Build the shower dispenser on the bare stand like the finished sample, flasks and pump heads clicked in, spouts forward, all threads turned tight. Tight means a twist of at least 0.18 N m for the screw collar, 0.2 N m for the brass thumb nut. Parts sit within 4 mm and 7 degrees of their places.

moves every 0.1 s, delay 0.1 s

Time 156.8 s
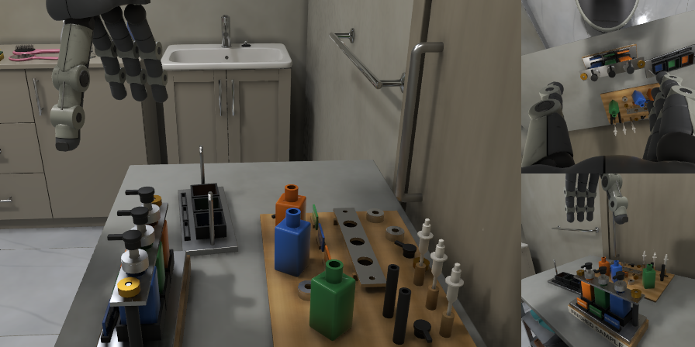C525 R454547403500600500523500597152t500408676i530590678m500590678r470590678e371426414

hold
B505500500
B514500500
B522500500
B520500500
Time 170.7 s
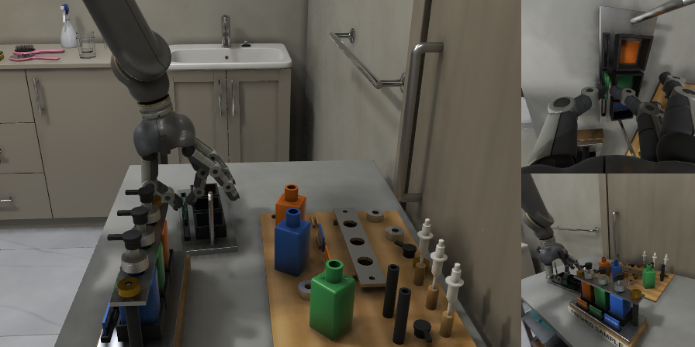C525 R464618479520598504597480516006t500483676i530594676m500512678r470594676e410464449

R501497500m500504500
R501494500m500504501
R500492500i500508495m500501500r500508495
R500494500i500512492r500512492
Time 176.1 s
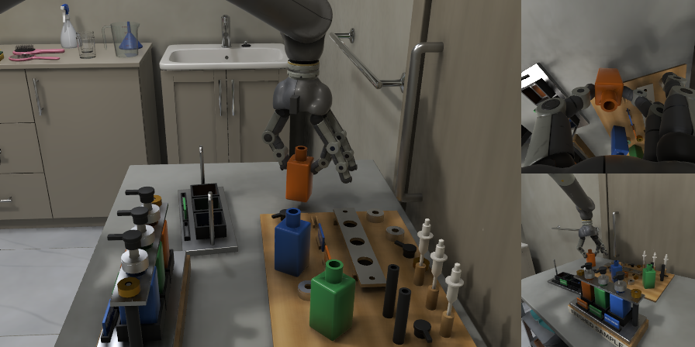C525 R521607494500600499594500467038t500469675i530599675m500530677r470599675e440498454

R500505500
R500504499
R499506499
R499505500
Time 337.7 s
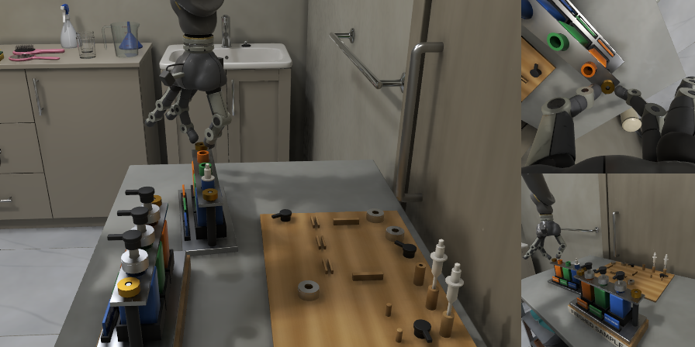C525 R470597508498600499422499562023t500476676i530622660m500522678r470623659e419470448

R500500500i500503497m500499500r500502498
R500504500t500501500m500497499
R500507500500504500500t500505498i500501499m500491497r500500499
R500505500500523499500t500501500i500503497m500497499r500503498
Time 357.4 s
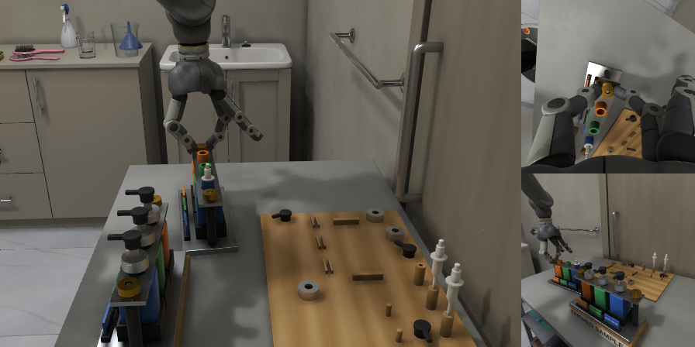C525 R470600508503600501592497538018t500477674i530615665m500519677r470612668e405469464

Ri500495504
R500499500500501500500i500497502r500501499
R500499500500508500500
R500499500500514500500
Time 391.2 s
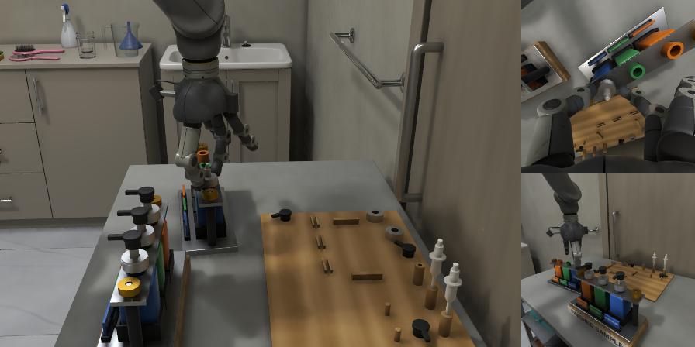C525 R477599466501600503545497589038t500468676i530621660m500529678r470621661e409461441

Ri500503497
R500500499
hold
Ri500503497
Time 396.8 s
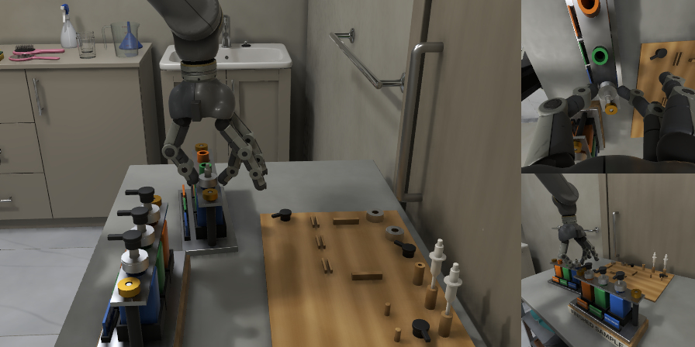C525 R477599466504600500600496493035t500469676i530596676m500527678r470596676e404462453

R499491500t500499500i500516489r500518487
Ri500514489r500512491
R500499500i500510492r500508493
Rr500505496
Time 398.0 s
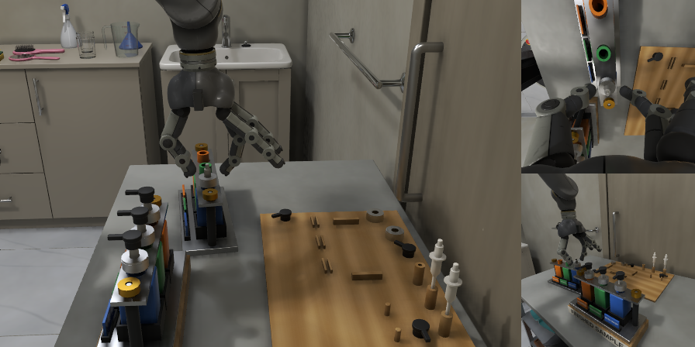C525 R477594465504600500600496506039t500467676i530625656m500530678r470625657e402460450

R500500500500456500500t500500501i500499500m500503501r500500499e505498488
R500500500500455500500r500501499
R500500500500456500500t500497501i500502498r500502498
R500501499500459500500
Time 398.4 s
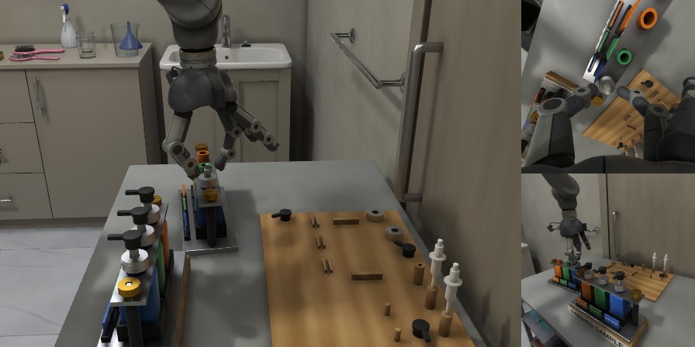C525 R477594465503600502576496565034t500470676i530623658m500527678r470623658e404459444

R500507499500474500500t500499500
R500514500
R500514500
R500510500
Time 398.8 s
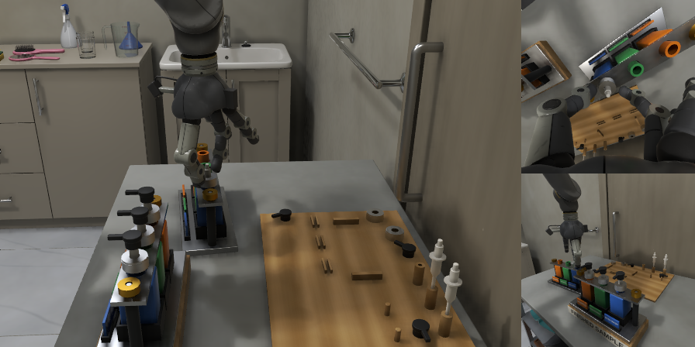C525 R477597465502600503545496589038t500468676i530625657m500529678r470625657e407460442

hold
hold
hold
hold
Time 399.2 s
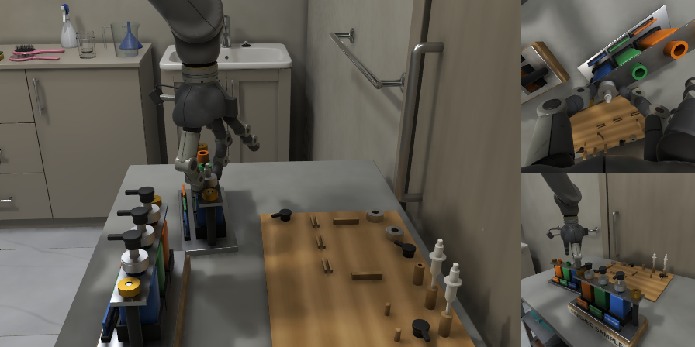C525 R477600465502600503545496589038t500468676i530625657m500529678r470625657e409461442

R500500499500507500500t500505500m500495500
R500500500500513500500
R500500500500510500500t500505500m500495500
Rt500500499m500495500
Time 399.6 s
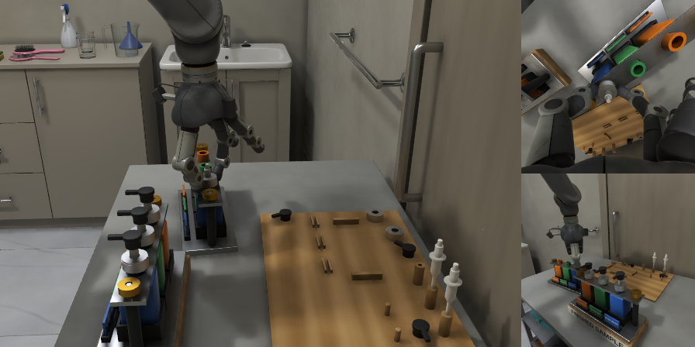C525 R477600465502600503556496583032t500471676i530625657m500526678r470625657e408461443

Rt500501500m500499500
R500500500500502500500t500511496i500497503m500484494r500497503
R500500500500514500500t500523492i500494505m500469486r500493506
R500500500500525500500t500530487i500493506m500459478r500493506
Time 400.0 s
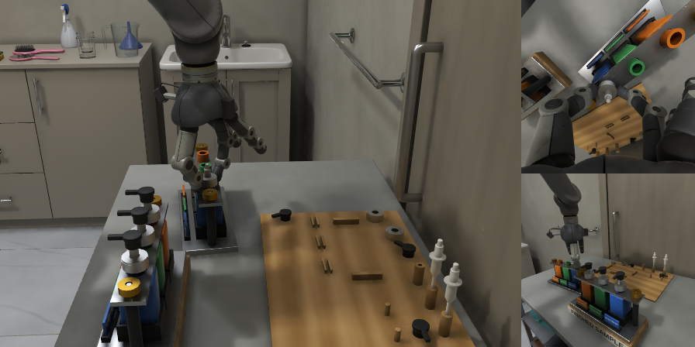C525 R477600465503600503560496580028t500472676i530624658m500523678r470624658e408461443

R500499500500519500500i500492506m500460479r500492506
Rt500528488i500492506r500492506
Ri500492506r500492506
R500499500500501500500i500492505r500492505
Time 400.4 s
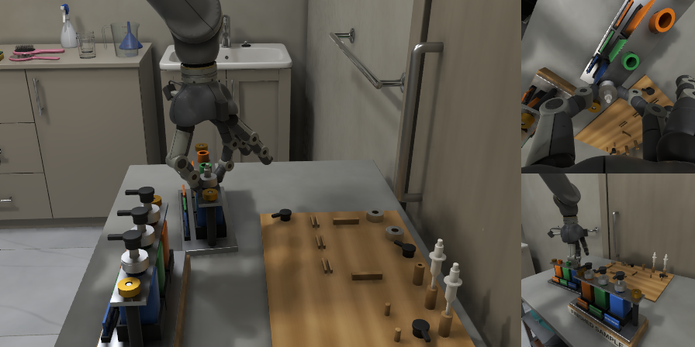C525 R477600465503600502575496566026t500473675i530614665m500523677r470614665e407461446

R500499500500503500500i500492505r500492505
R500499500500509500500i500492505r500492505e497501507
R500499500500514500500i500492505r500492505
R500499500500511500500i500492505r500492504
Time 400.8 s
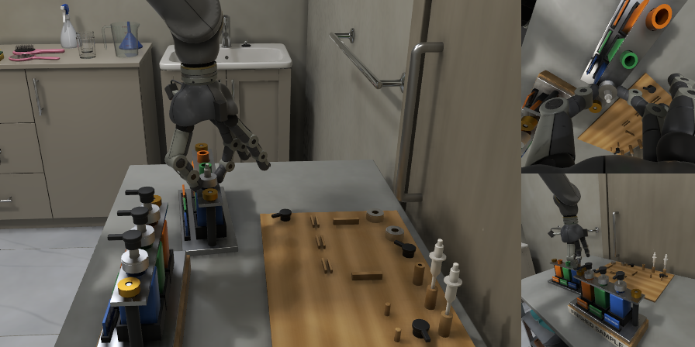C525 R477600465503600502580496560027t500473675i530605671m500523677r470605672e407461447

Ri500493504r500495502
R499500501500502500500
Rr500496502
R499499502500502500500
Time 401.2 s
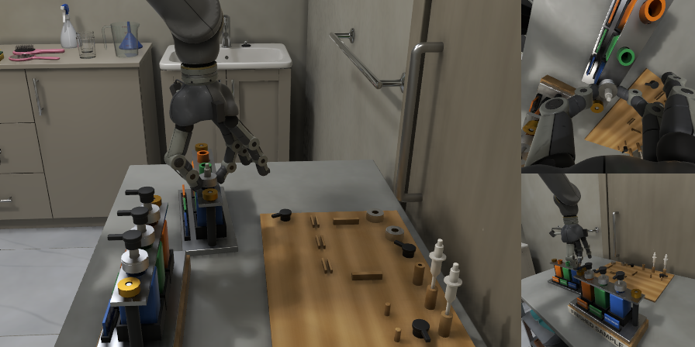C525 R478600465503600502584496554026t500474675i530597676m500523677r470598675e406461448

R499499502500508500500
R499500502500514500500
R499500502500510500500
hold
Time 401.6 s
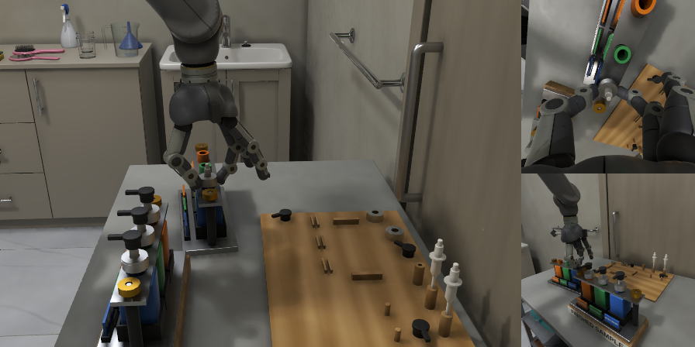C525 R478600464504600501590496543026t500474675i530597676m500522677r470595677e406462449

hold
R499499502t500521492m500469486
Rt500507498m500489497
Rt500499500m500501500
R499499501t500498500m500502500
R499499501t500497500m500503500
R500497501t500496500m500503500
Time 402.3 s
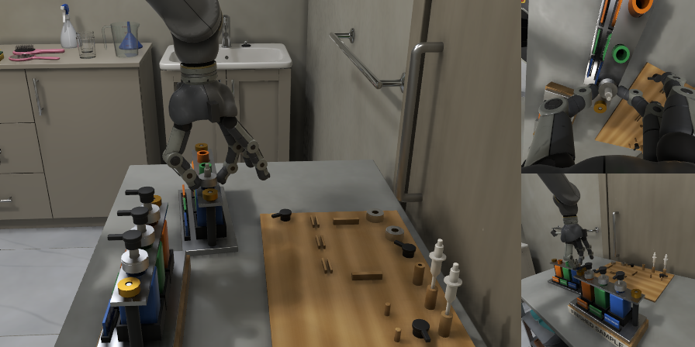C525 R478600465504600501591496542030t500471676i530597676m500525678r470595677e405462449

R500492500t500495500i500513492m500505500r500515492
R500489499i500517490r500520488
R500492499t500499500i500516490r500521487
R500496500i500516489r500516489
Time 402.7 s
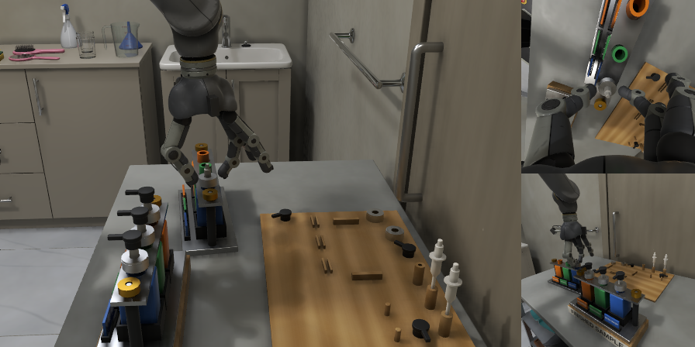C525 R477597465504600501591496542039t500467676i530606670m500529678r470606671e404460448

Ri500512491r500511491
Ri500509493r500507494
hold
Ri500502498r500505496
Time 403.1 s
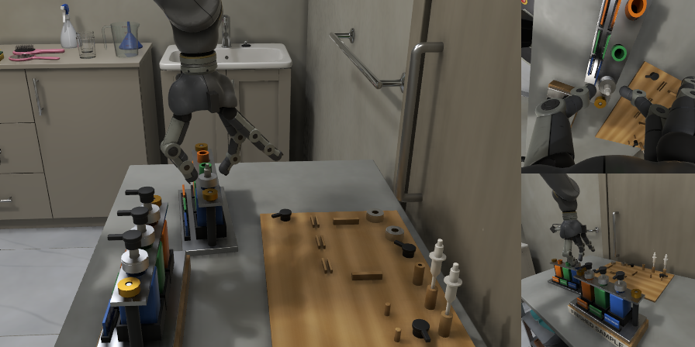C525 R478596465504600501591496542040t500467676i530623659m500530678r470620661e403460448

hold
Ri500502498
R500499500500499500500
R499496501500493500500t500505499i500501499m500493498r500499501
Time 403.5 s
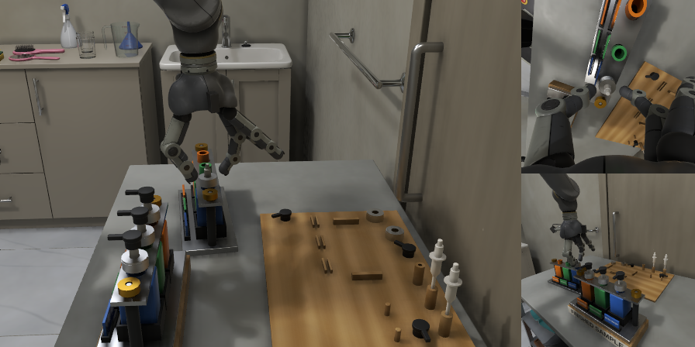C525 R478596465504600501591496542040t500467676i530622659m500530678r470624657e404460448

R499494501500485500500t500501500i500503497m500499500r500499500
R500496500500476500500t500507499i500501499m500490498r500498502
R500499500500468501500t500499500i500504496m500502501r500501499
R500500500500465501500t500499501m500503501
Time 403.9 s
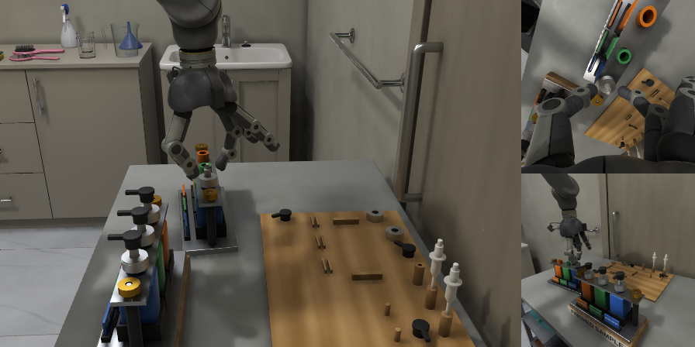C525 R477594465503600502579496561034t500470675i530621660m500527677r470623658e403459445

R500501500500468500500
R500507500500481500500i500503497
R500514500500494500500
R500514500r500503497
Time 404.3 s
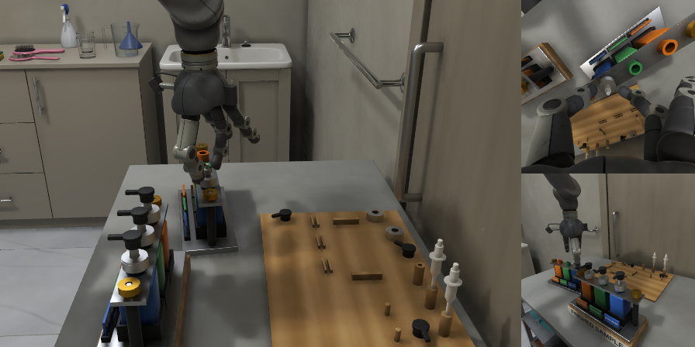C525 R477595465502600503546497589037t500469676i530621660m500529678r470623659e406459442

R500509500i500503497
R500504499
hold
R500500500i500503497
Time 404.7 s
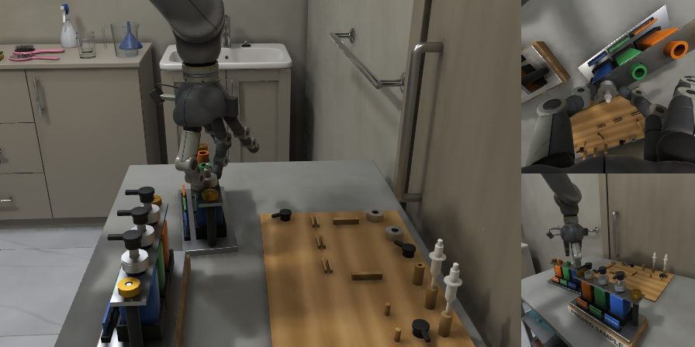C525 R477600465502600503545497589038t500468676i530620662m500529678r470623659e409461443

hold
R500500500500501500500t500505500i500506495m500496500r500502498
R500500500500509500500t500506500m500495500
R500500500500515500500e496500508
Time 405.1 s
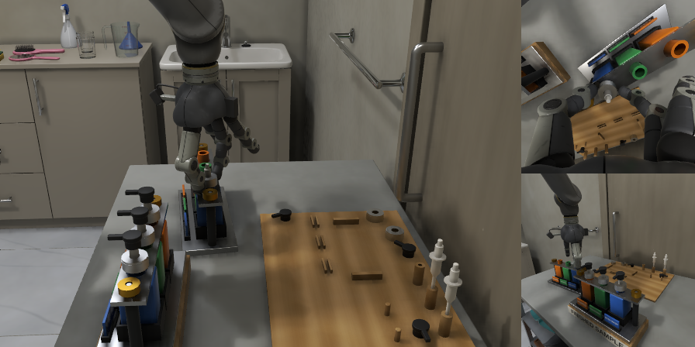C525 R477600465502600503548497588035t500470676i530620661m500528678r470622659e409461443

R499500500500511500500t500500499m500495500
Rt500506498i500501499m500493498
R500500500t500517494i500498502m500478491r500499500
R500500500500502500500t500527490i500494505m500464483r500496503
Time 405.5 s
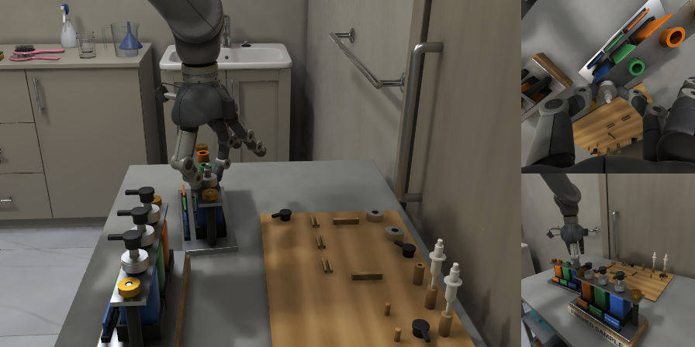C525 R477600465502600502559497581029t500472676i530623658m500524678r470621660e408461445

R500499500500514500500t500529488i500491507m500460480r500493505
R500499500500525500500t500529488i500491507m500460480r500494504
R500499500500519500500i500492506r500496503
Ri500492505
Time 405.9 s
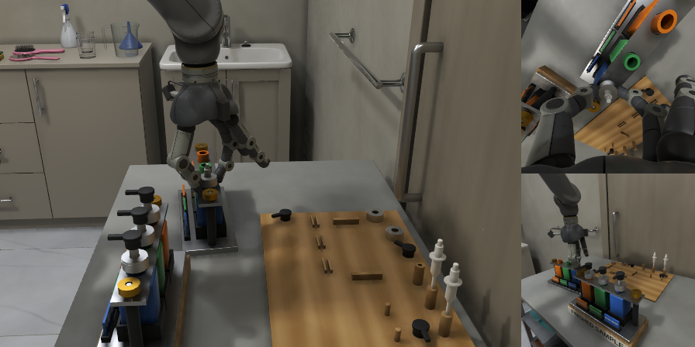C525 R477600465502600502576497565026t500474676i530614666m500523677r470608670e407461447

Ri500492505r500501499
Ri500493505
R500499500500503499500i500492505
R500499500500509499500i500495503
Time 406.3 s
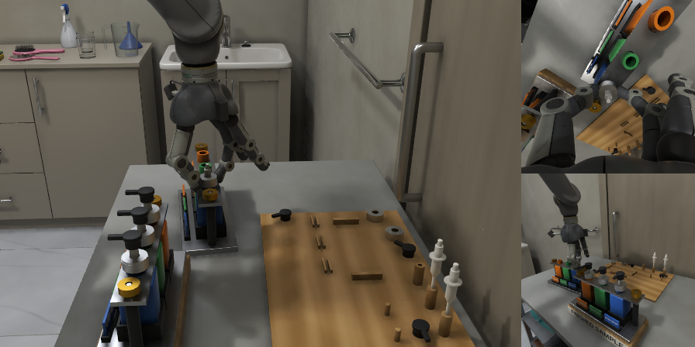C525 R477600465503600502577497564026t500474676i530606671m500523677r470605672e407461447

R500499500500515500500i500501499
R501499500500512500500i500501499
Ri500499500r500505497
R499500502
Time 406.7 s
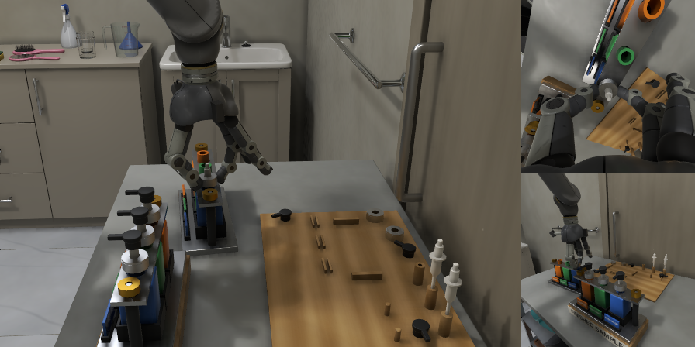C525 R478600465503600501585497552026t500474676i530603673m500523677r470603673e406461448

Ri500496502
Rt500522491m500469486r500501499
Rt500507498i500500501m500489497r500498501
R499500501t500499500i500502499m500501500
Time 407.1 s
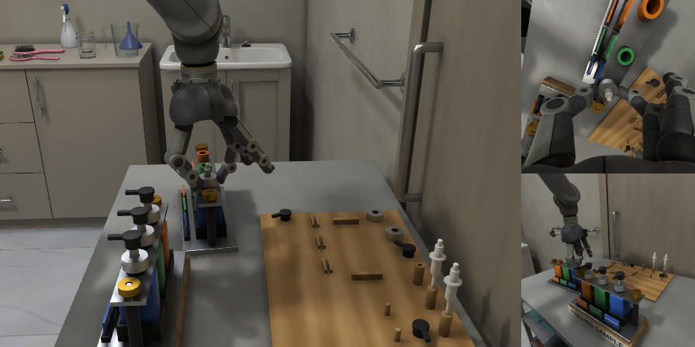C525 R478600465504600501586496551026t500474676i530599675m500523677r470607671e406461448

Rt500498500m500502500r500498501
R500500501t500497500m500503500r500498501
R500499501t500496500m500503500r500500501
R500497500t500495500i500512493m500505500r500510493
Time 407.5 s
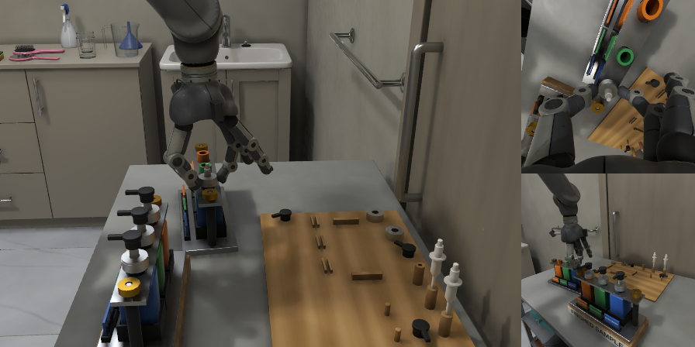C525 R478600465503600501586496551033t500471676i530601674m500526678r470604673e406461448

R500492500i500515490r500513491
R500488499t500498500i500514491r500508494
R503486497500499500500r500515488
R509485494500497500500i500506495r500511491
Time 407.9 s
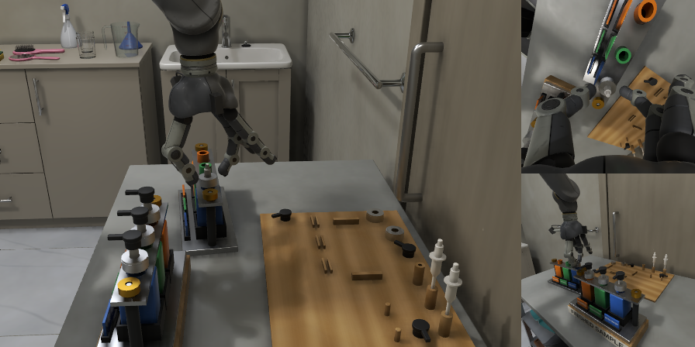C525 R478596465504600501586496552041t500467676i530613667m500531678r470612667e404460447

R523490486499493500500i500505496
R536497478498490499500i500505496r500507493
R545501471498487498500i500505496r500505496
R550500468498486497500i500505496r500505496e528516494
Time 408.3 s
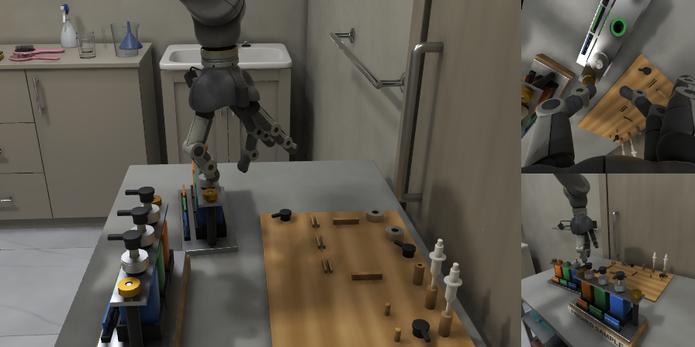C525 R489592458504600500579497562041t500467676i530617663m500531678r470620661e408461445

R551499467498485497500i500505496r500505496
R551500468498485497500i500505495r500502498
R552500468498485497500
R551500467499485496500i500504496
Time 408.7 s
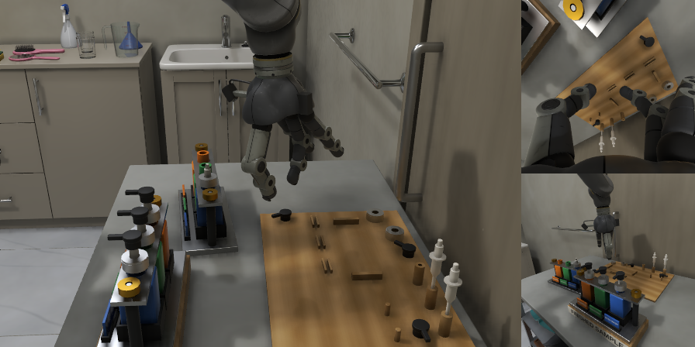C525 R512592443508600498562496578041t500467676i530621660m500531678r470625657e422469440

R550500468499486496500i500503497
R551500467499486496500i500503497
R551500468499485496500
R551500468499485496500i500503497e528531479
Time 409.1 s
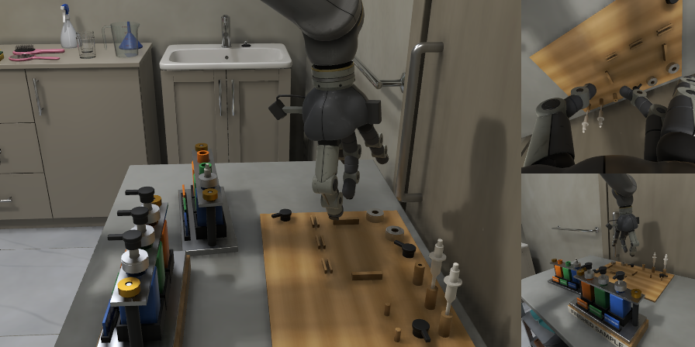C525 R535592428513599499543496590041t500467676i530619662m500531678r470625657e435480432

R551500468500485496500i500503497e527536478
R549500469500486496500i500506495
R542500473500488496500
R534500479500490496500
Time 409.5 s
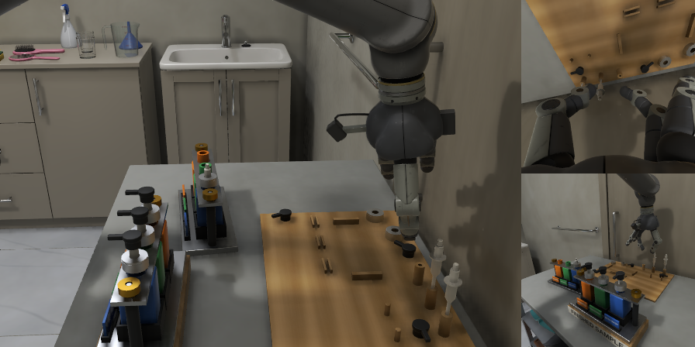C525 R557592414517599501521495598041t500467676i530620661m500531678r470625657e448496421

R521500488500494497500
R510500494
R504499499500499499500
hold
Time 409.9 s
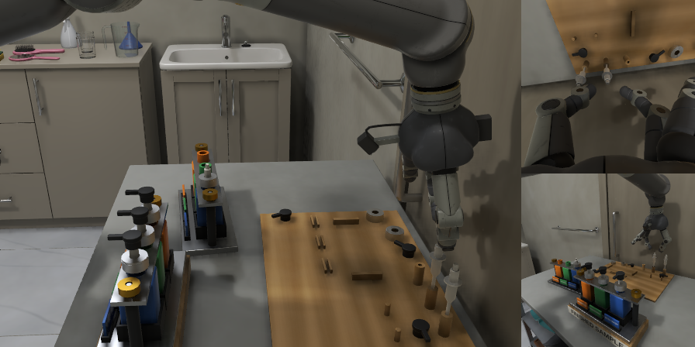C525 R565592409519598503514494599041t500467676i530624657m500531678r470625657e454509415

hold
hold
hold
R499511500t500505500m500496500
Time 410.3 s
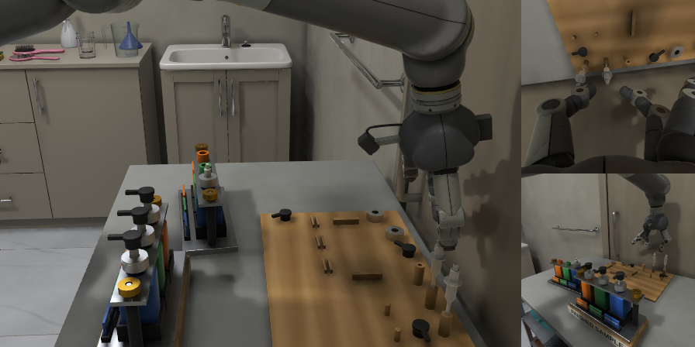C525 R565592410520598503513494599041t500467676i530624657m500531678r470625657e454509415

R499522500
R500523500t500505500m500496500
R500515500t500505500m500496500
R499507500500501499500t500505500m500496500
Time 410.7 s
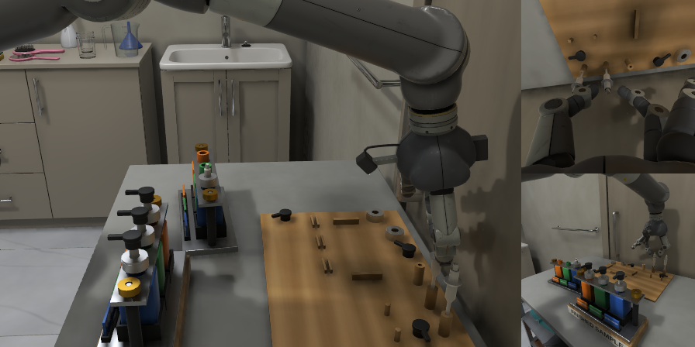C525 R565600410519598503513494599033t500471676i530624657m500527678r470625657e455511415

Rt500505500m500496500
R500499500t500505500m500496500
Rt500505500m500496500
Rt500505500m500496500
